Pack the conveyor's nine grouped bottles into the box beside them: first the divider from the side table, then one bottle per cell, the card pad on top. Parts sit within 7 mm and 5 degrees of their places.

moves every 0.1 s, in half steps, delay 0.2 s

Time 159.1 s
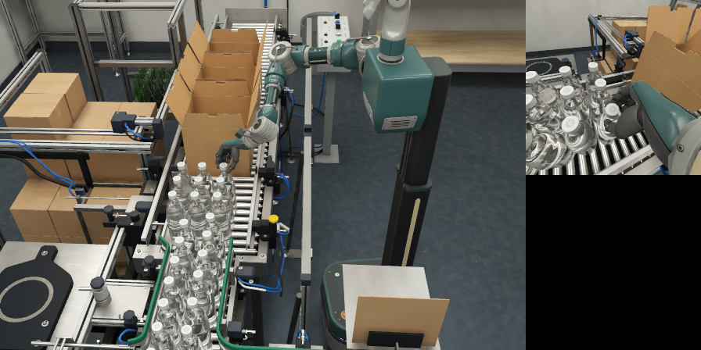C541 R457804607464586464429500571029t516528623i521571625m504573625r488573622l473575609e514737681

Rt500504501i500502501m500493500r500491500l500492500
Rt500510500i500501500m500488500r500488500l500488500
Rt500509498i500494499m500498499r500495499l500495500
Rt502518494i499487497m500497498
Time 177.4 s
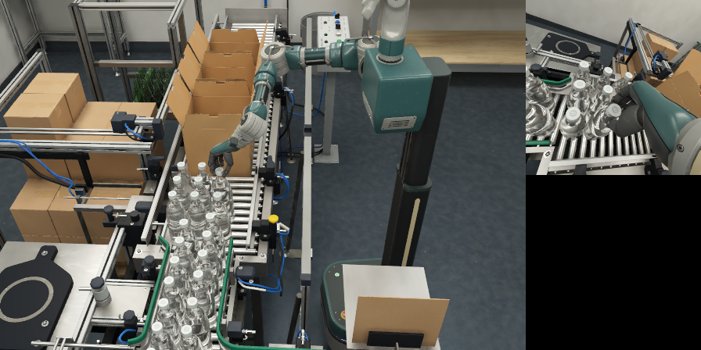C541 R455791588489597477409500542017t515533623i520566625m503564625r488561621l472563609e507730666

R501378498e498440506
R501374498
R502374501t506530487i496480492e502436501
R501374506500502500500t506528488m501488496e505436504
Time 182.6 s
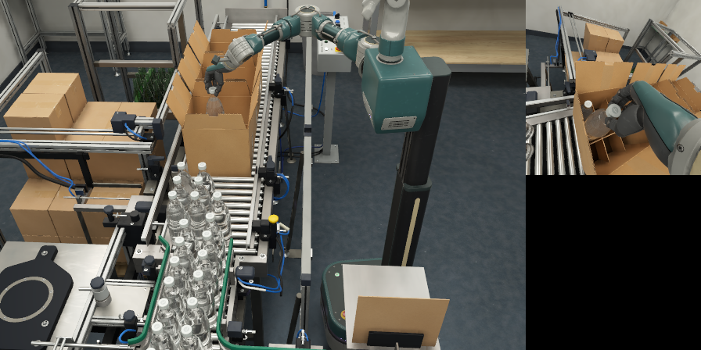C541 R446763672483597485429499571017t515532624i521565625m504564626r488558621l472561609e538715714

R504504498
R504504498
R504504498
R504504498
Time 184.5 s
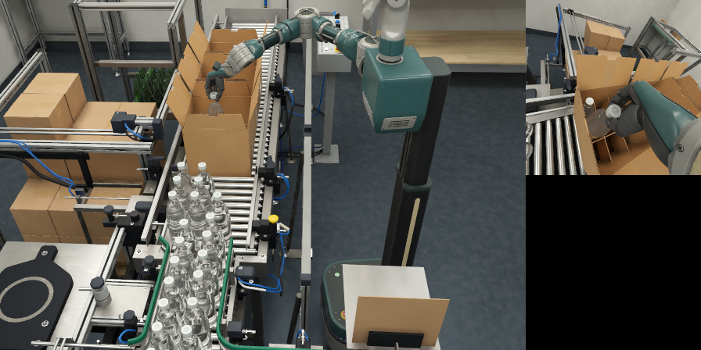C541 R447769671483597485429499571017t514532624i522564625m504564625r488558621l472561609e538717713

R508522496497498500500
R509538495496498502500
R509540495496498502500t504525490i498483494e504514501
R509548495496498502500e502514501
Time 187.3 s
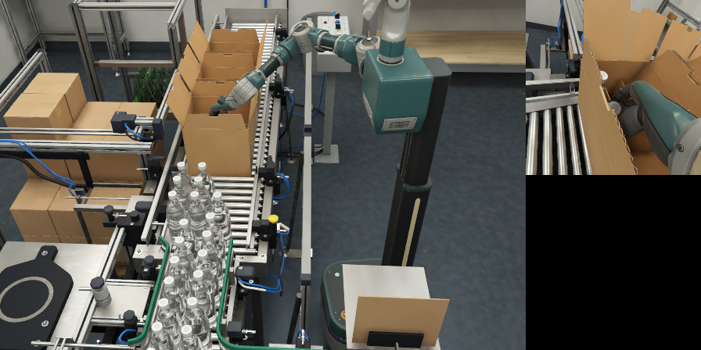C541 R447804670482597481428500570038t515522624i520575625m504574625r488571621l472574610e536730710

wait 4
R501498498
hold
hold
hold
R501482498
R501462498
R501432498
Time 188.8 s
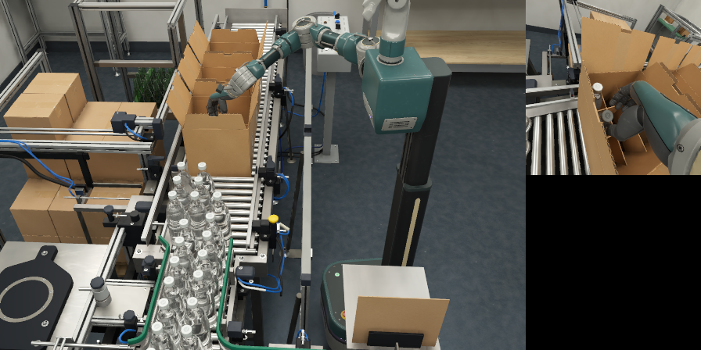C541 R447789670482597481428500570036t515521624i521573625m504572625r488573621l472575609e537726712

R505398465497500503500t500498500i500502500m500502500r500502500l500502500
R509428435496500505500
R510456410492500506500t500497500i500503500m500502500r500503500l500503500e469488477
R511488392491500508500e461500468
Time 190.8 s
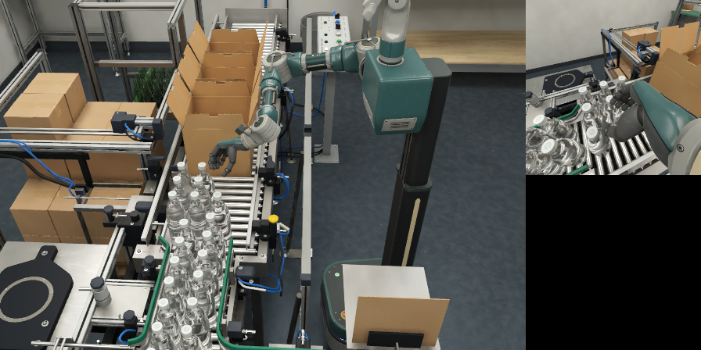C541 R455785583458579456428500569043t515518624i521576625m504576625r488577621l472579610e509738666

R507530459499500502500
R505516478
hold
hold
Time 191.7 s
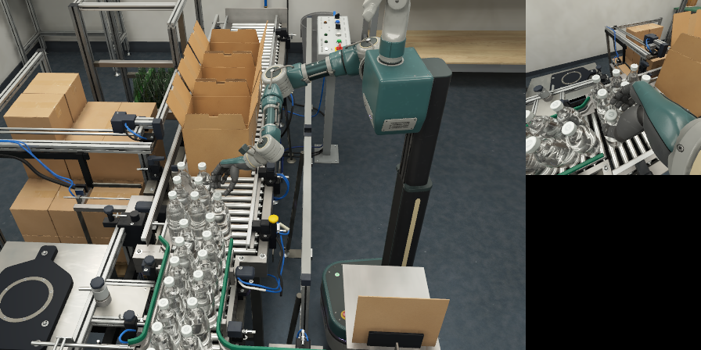C541 R456794568456577454428500569043t515518624i521576625m504576625r488577621l472579610e509745653

R500536500t500503500i500499500m500499500r500497500l501497500
R501528498t501513497i500493499m500496499
Rt500499500i500500501m501500500l500498500
Rt500508499i500496500m500497500
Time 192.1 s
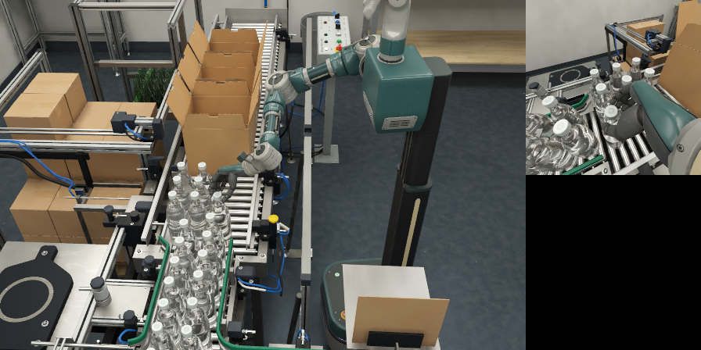C541 R454802569455576453428500569040t515520624i521575625m504575625r488574621l472577610e511751652

Rt501514497i500492499m500494499
R503500500t502523493i500487497m500492498r500495500l500495500
Rt503528488i500483495m500491497r500494500l500494500
Rt503527488i500482494m500492498
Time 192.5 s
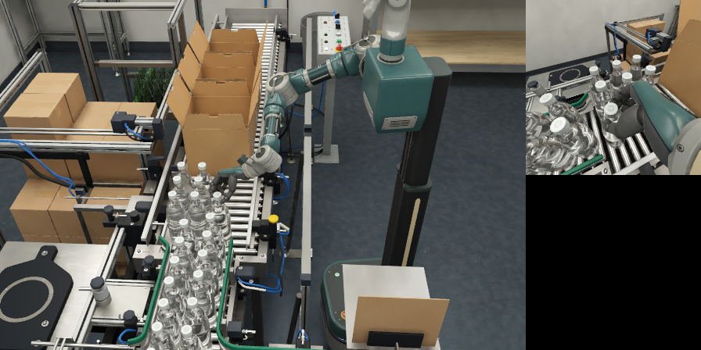C541 R454804569455576453428500569025t516530622i521570625m504571625r488573621l472575610e512752652

Rt503528488i499480494m500490498r500496500l500496500
Rr500497500
Rt506528488i499480494m501488497r500497500l500497500
R503498497t506529487i499479493r500497500l500497500
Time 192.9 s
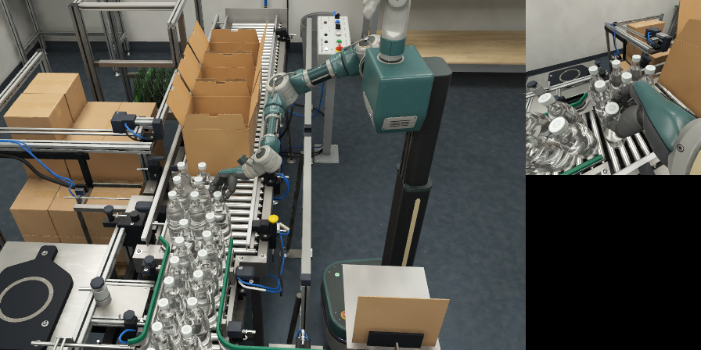C541 R454804569455576454428500570019t514534622i521568624m504569624r488567621l472569610e512752652

hold
hold
R503492497
R503486497
R501472498
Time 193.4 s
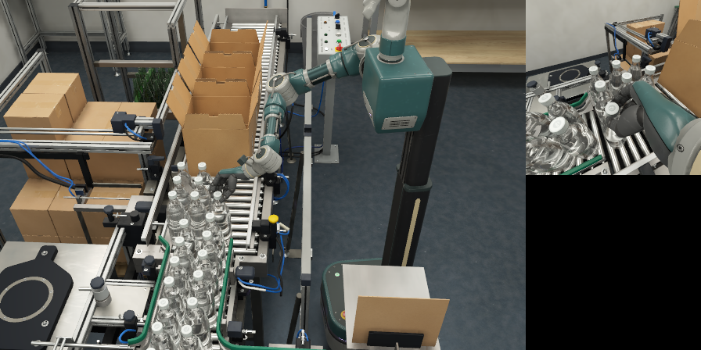C541 R454804569455577454428500569019t514534622i520568625m504568625r488563621l472565610e512752652

R501456498t508529486i500480494m500488496
R501438498e486468507
R504420501e484462507
R503404500e482456509
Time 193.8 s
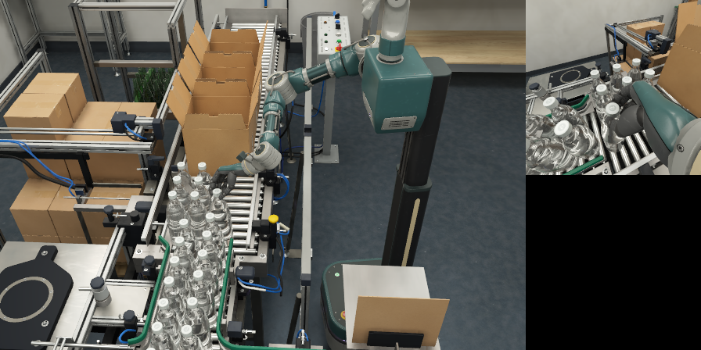C541 R454799568456577454428500569019t514534622i521568625m504568625r488563621l472565610e511751652

R503394500e484454507
R501388498e483448504
R501382498e485446503
R501378498t508529487i499479493e484440500
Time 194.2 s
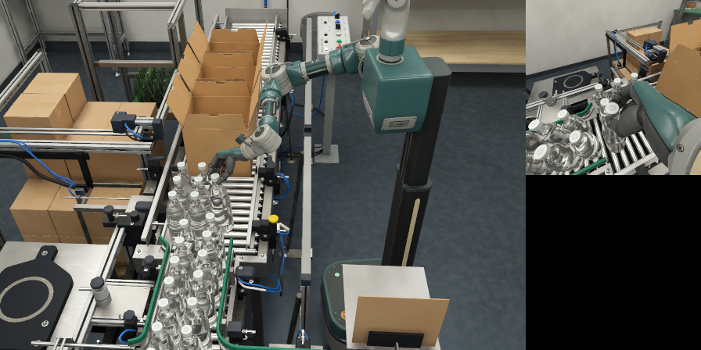C541 R454781569455576453428500569018t514534622i521568625m504568625r488563621l472565610e508743654

R502376501e486436499
R501378506500502500500e488438498
R501380511500504500500e491440498
R499384520502506501500e494444501
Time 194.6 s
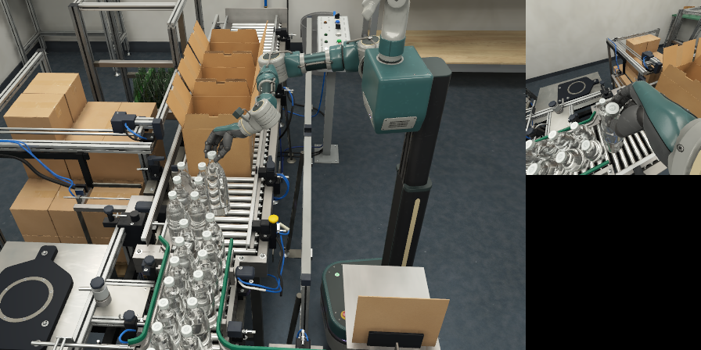C541 R454761569455576453428500569018t515534622i521568625m504567625r488563621l472565610e505731655

R496386530502510501500e496442505
R494396542500514500500e498444512
R492406553500516500500
R489418566503520500500
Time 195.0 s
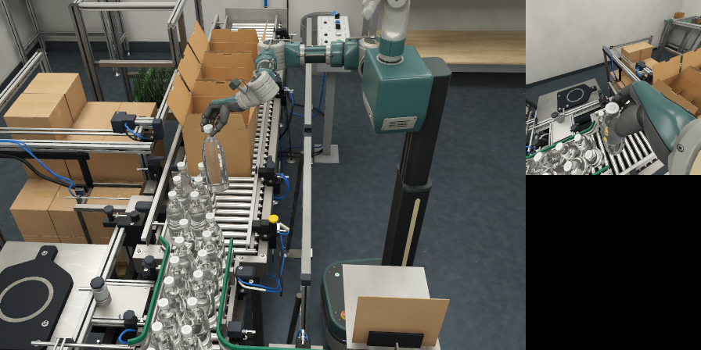C541 R453735574453577456432500573018t516534623i521568625m504567625r488563621l472565610e504719655

R489432579503524500500
R486444589503528500500e511458543
R487458598503530500500e518438554
R485468604503532500500e523440557
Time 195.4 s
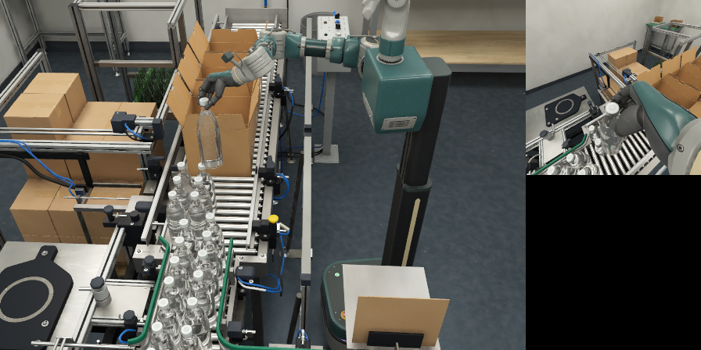C541 R450721589448577464443499582018t517534623i520568625m504567625r488563621l472565610e505711660

R485478607503532500500e524452553
R484486608503532500500e525466554
R484488608503534500500e523478550
R485492609503534500500e520494545
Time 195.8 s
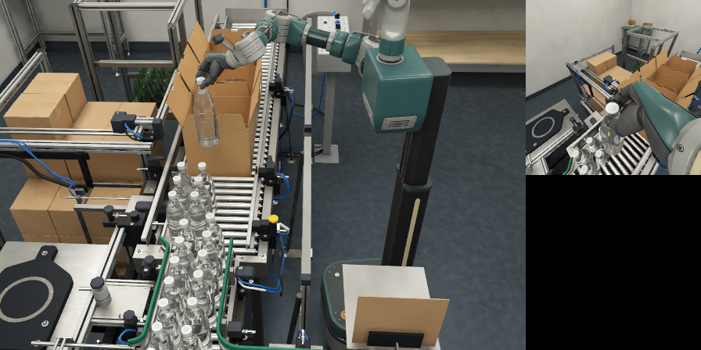C541 R446716611441578478462498593018t516534623i520568625m504567625r488563621l472565610e509700671

R485492609503534500500e518502541
R484494608503534500500e518504538
R484492608503534500500e514504530
R484492608503534500500e516506531
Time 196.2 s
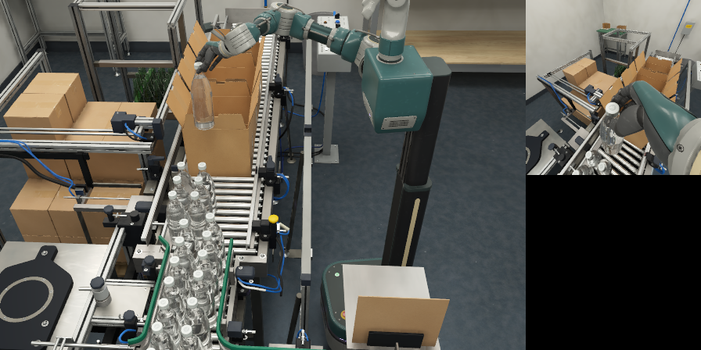C541 R442715634438578493485497599018t517534623i520568625m504567625r488563621l472565610e513698681

R484494608503534500500e516504528
R484494608503534500500e513498521
R484492608503534500500e510500516
R484492608504534501500t504529486e507500511
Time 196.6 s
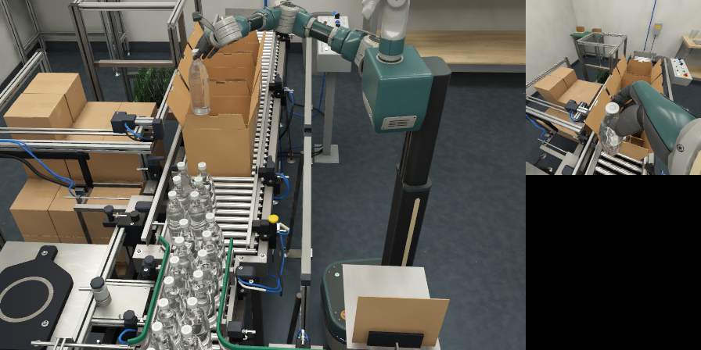C541 R437716657439579509509495600018t517534623i520568625m504567625r488563621l472565610e516699687

R484496608504532501500e504504508
R483502603504532501500e499508502
R485512597503530500500e498508499
R486524587503528500500e495510493
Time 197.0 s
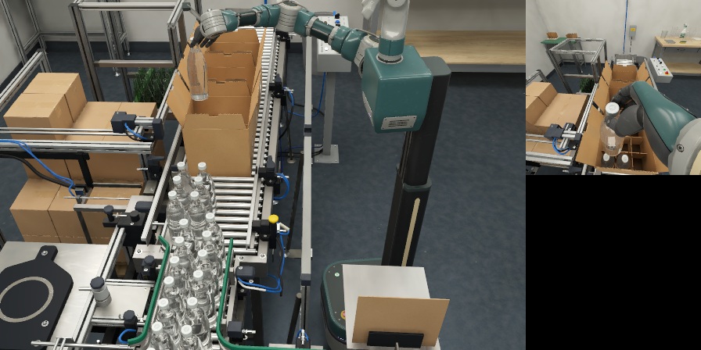C541 R433716681443579524531493595018t516535623i520568625m504567625r488563621l472565610e518699690

R488534578502524501500
R493548562502520501500
R496562549502516501500
R499576533503512500500
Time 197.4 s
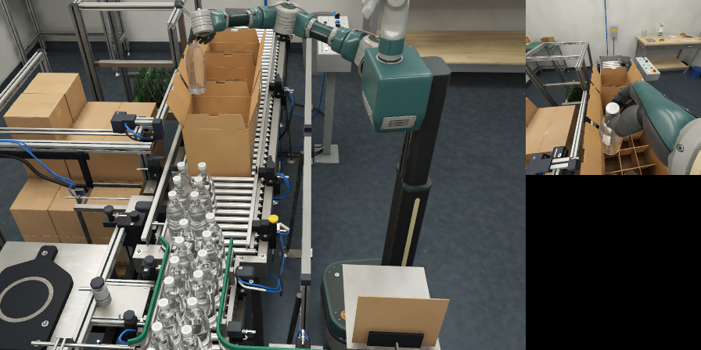C541 R429723699449579535549493587018t516535623i520568625m504567625r488563621l472565610e518701690

R499582520
R502586510502504501500e493540496
R505582504
R508574499
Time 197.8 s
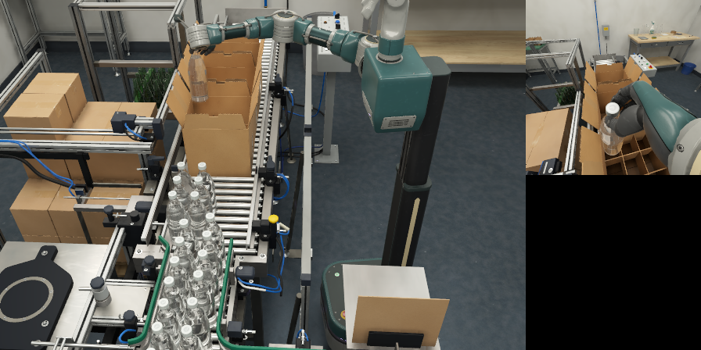C541 R428740707452578539555491583018t516535623i520568625m504567625r488563621l472565610e516709690

R508564496
R505546497
R505532497
R507516495
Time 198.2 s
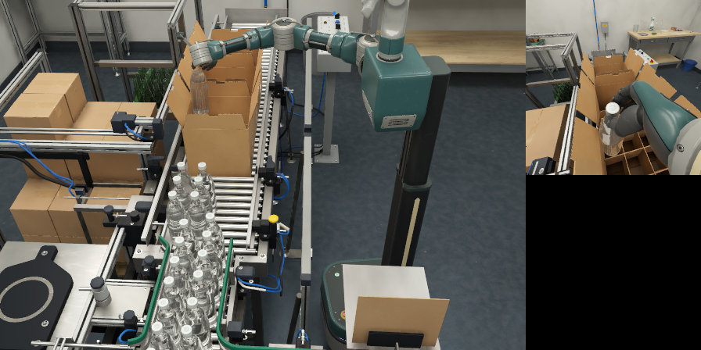C541 R428755708452578540555492583018t516535623i520568625m504567625r488563621l472565610e517717691

R507508495
R505498497
hold
hold
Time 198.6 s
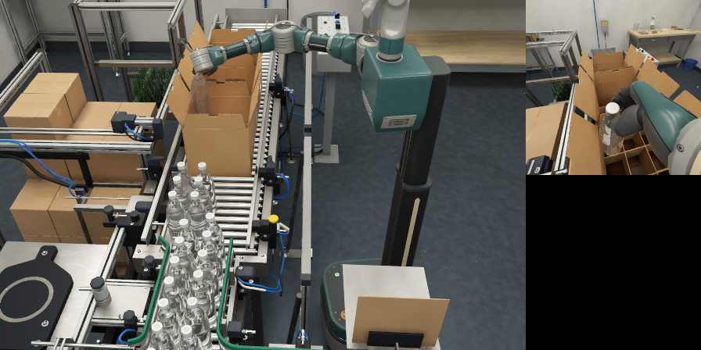C541 R428760707452578540555492583018t516535623i520568625m504567625r488563621l472565610e517720690

hold
Rt504528487m501488495
hold
R507492495
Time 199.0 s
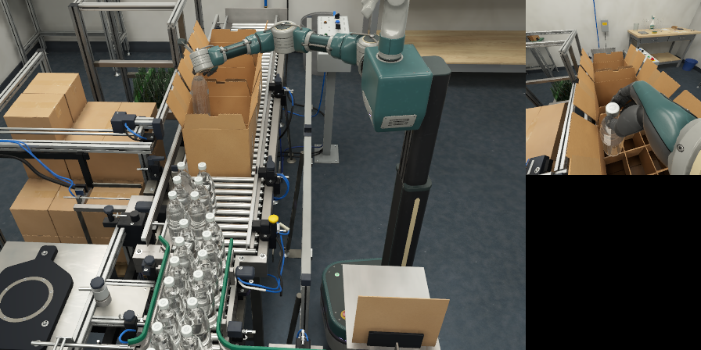C541 R428760707452578540555492583018t516535623i520568625m504567625r488563621l472565610e517720690

hold
hold
hold
hold
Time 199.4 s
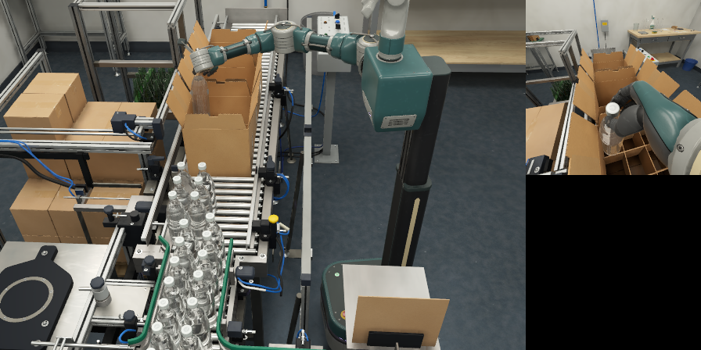C541 R428760707452578540555492583018t516534623i520568625m504567625r488563621l472565610e517720690

hold
hold
hold
R503494497503500500500
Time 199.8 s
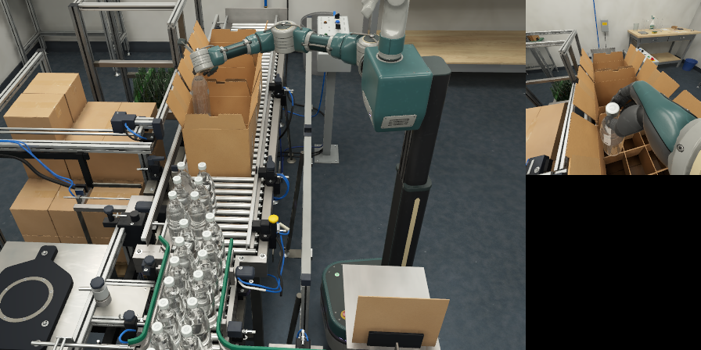C541 R428760707452578540555492583018t516534623i520568625m504567625r488563621l472565610e517720690

R501496498506500499500
R501498498507500501500
R500498500507500501500
R500498500509500502500
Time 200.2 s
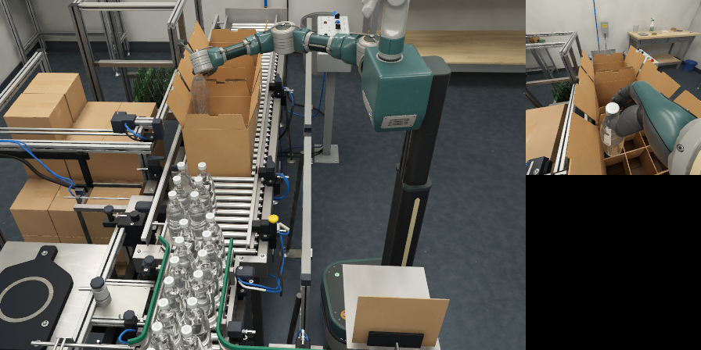C541 R428761708452578541555490583018t516534623i520568625m504567625r488563621l472565610e516720690

R500500500507500501500
R503504500507500501500
R504504498506500499500
R504504495
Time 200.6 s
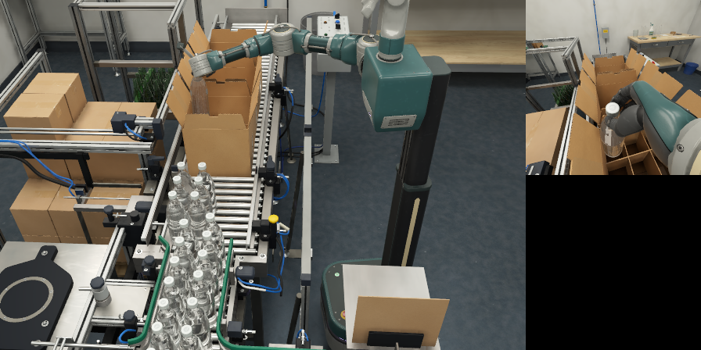C541 R427762708452575545556486582018t516534623i520568625m504567625r488563621l472565610e515721688

R504504495503500500500
R505504497
R505504497
R504504498
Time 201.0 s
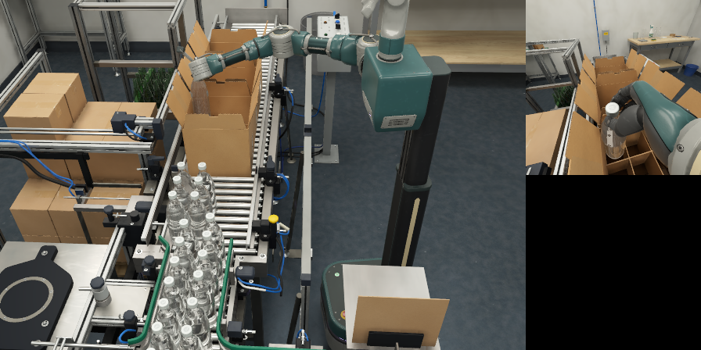C541 R427764708452574547555484582018t516534623i520568625m504567625r488563621l472565610e515723687

R505506497
R505504497
R505504497
R505502497
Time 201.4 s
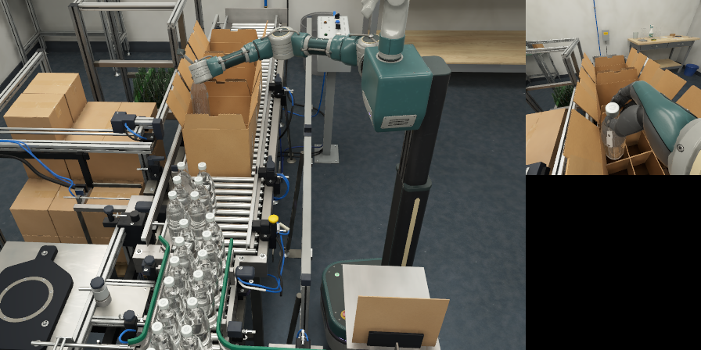C541 R426767709452574547556484582018t516534623i520568625m504567625r488563621l472565610e515724686

R505500497
hold
hold
R507506498497500503500
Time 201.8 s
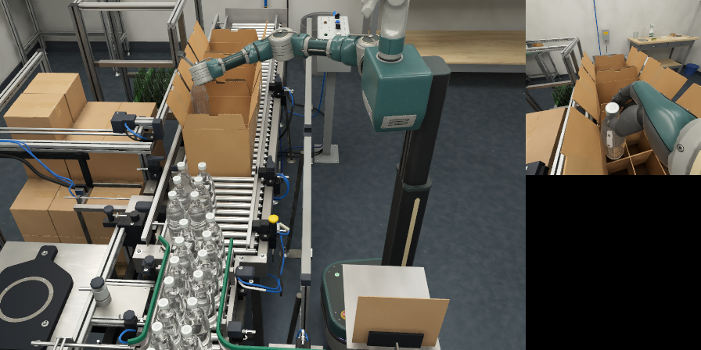C541 R426769709452574547555484582018t516534623i520568625m504567625r488563621l472565610e515725686

R510520500491500505500
R510536503486500507500
R510540503485500509500
R512548502486500507500
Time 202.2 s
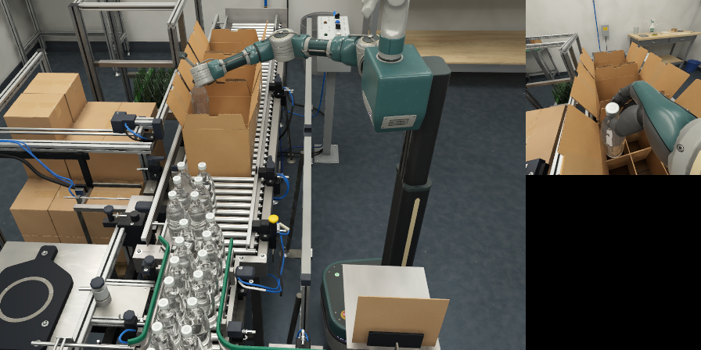C541 R427772709451575544556489582018t516534623i520568625m504567625r488563621l472565610e515726687

R512554502488500505500e503522503
R510562500492500504500e502528494
R508564499e497532485
R508564496e495534478
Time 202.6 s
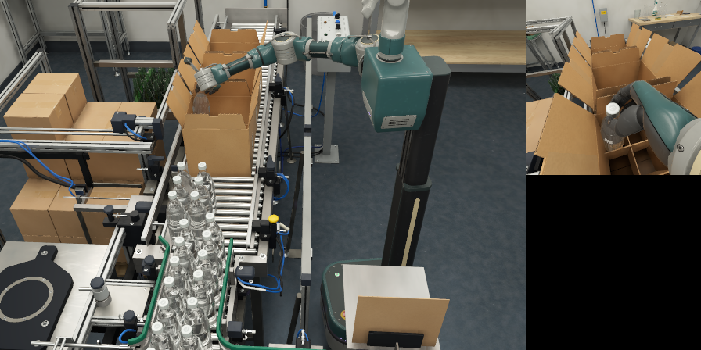C541 R428782710448576538556498583018t515534623i520567625m504567625r488563621l472565610e518731689

R510560498e492532475
R509546495
R508530496
R505518497
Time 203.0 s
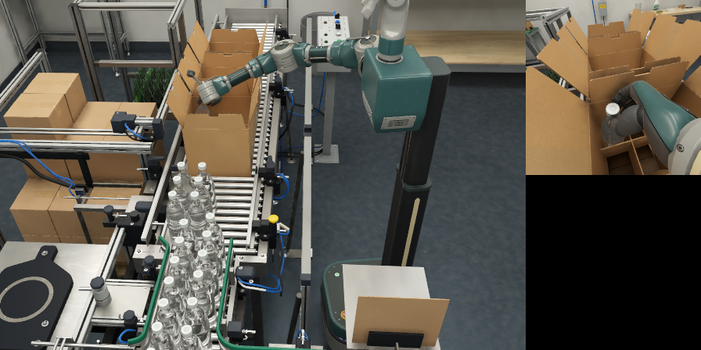C541 R428798710447576537556499583018t514534623i521567625m504567625r488563621l472565610e517737686

R504512498
R503502497
R498500496
R493500496
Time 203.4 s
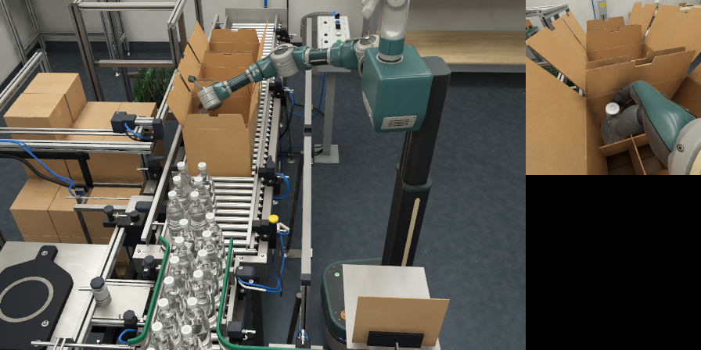C541 R428803710447576537556499583018t515534623i521567625m504567625r488563621l472565610e517740684

R491504495t504522491i500485495m500491496
R497502497499500502500t501508498i500495499m500497499
Rt499500500i500501500m500501500r500501500l500501500
Rt499499500i499502500r500502500l500502500
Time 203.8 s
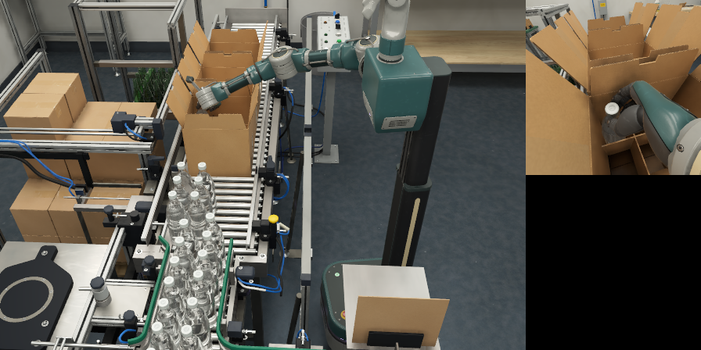C541 R427803710447576537556499583018t516534623i521567625m504567624r488563621l472565610e515741681

Rt500499499i499502500m500502500r500503500l500503500
Rt500499499i500503500m500503500r500503500l500503500
Rt499494500i500505500m500506501r500507500l500507500
Rt499491501i500503500m500504501r500507500l500508500
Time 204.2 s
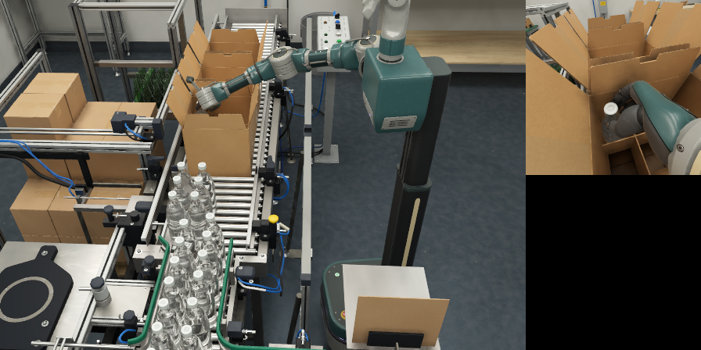C541 R426804710447576536556500583024t516530623i520569625m504569624r488565621l472567610e515741681

Rt499491501i500501500m500501500
Rt500496501m500499500
hold
hold
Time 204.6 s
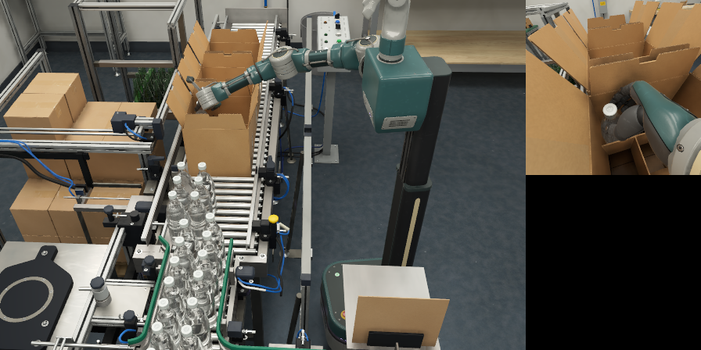C541 R427804710447576536556500583037t515521624i520573625m504573625r488572621l472575610e516741681

Rl500499500
R503494497
R503478497
R503456497
R503426500
R503402500e502452530
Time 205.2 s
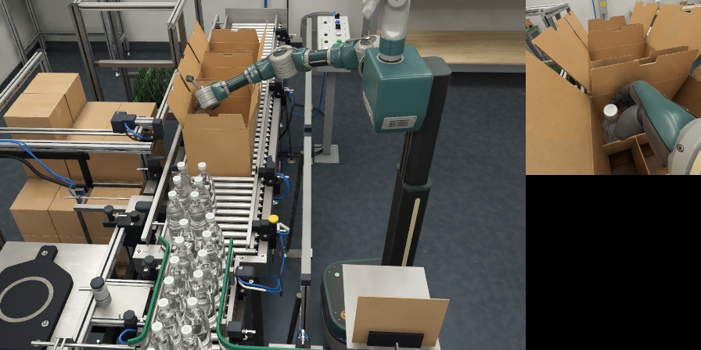C541 R426801710446576536556500583036t515521624i520572625m504572625r488573621l472575610e516740681

R503386497e500440528
R502382491501498498500m500501500l500501500e504442524
R505392478505488494500
R508408462509476489500t500499500i501501500r500501500
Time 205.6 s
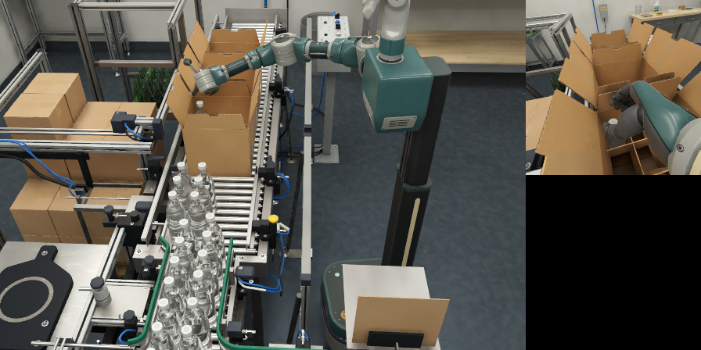C541 R426785710446576536556500583036t515521624i520572625m504572625r488573621l472575610e517731688

R509438448510468485500
R510464444510466485500i500501500
R510484441513466485500
R511492442513466485500m500501500r500501500l500501500
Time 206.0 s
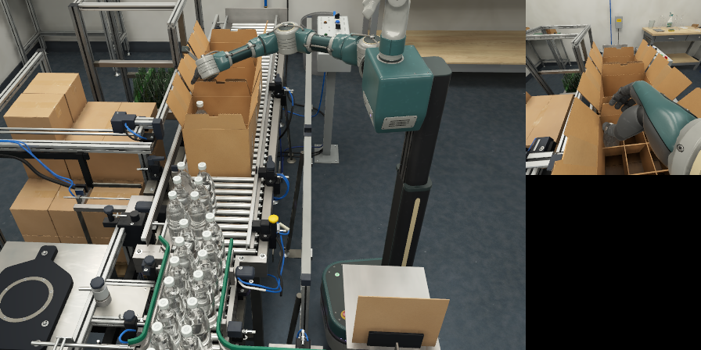C541 R427765702447579531541492591038t515521624i521573625m504573625r488573621l472575610e519723693

R511498439511464483500e505492507
R511500442510464485500t500499500e503490505
R511498442510464485500e502488504
R511498442511464483500i500501500
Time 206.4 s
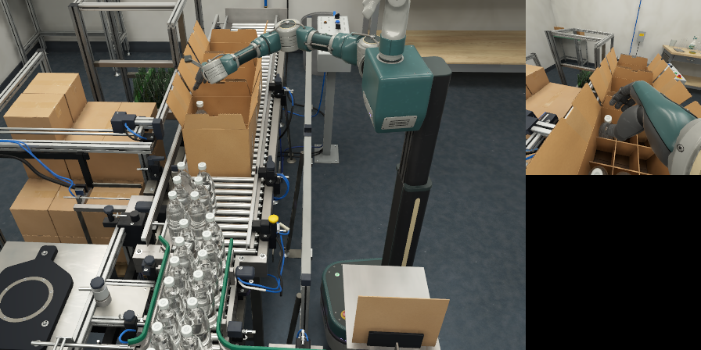C541 R429764690449582525516480597038t515520624i521573625m504574625r488574621l472576610e520721695

R510500441511464483500
R509498442513466485500t500499500m500501500r500501500l500501500
R510500441510466485500
R510498441510464485500t500499500i500501500
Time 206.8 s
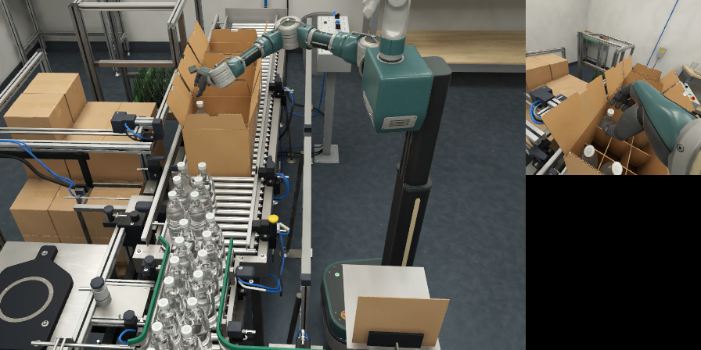C541 R431765678453586519489472595039t515520624i521574625m504574625r487574621l472576610e521719696

R510498441511464483500e497486497
R510498441513464485500t500499500m500501500r500501500l500501500e495484493
R510500441511464483500
R510500441510466485500
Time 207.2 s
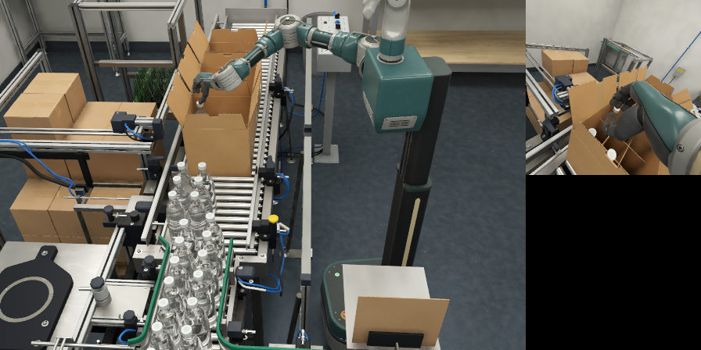C541 R432765667459590516463468587041t515519624i521575625m504575625r487575621l472577610e520717696

R510504441510466485500
R509502442510464485500
R509506445511464483500
R509508445513464485500t500499500i500501500r500501500l500501500e493490489
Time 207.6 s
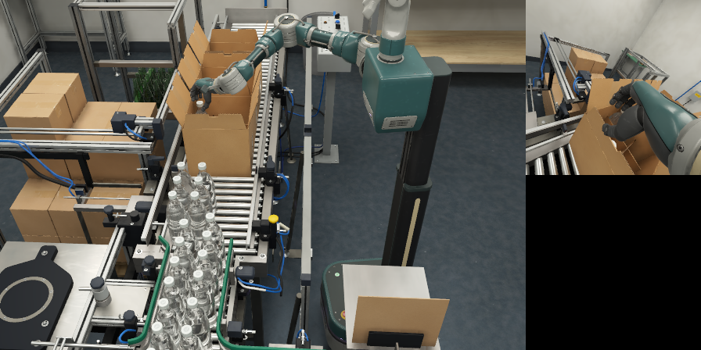C541 R434765655465593513439467572042t515518624i521575625m504576625r487576621l472578610e519715694

R509512445513464485500
R509514445510464485500
R509518448510466485500
R509520451510466485500
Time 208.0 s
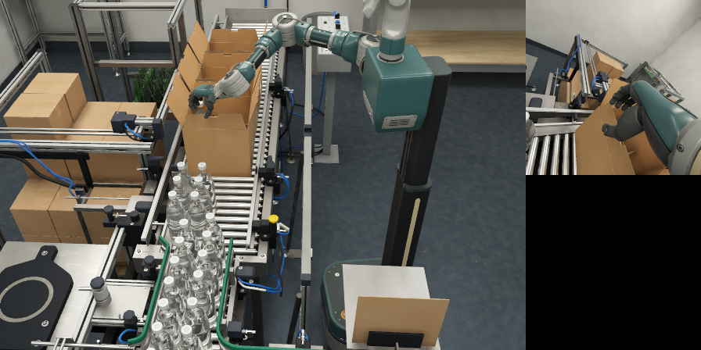C541 R435768644473595514420470551043t515518624i521576625m504576625r487577621l472579610e517713692

R509522451511464483500
R508524449511464483500e490494481
R508526449510464485500e490492481
R508526452511464486500
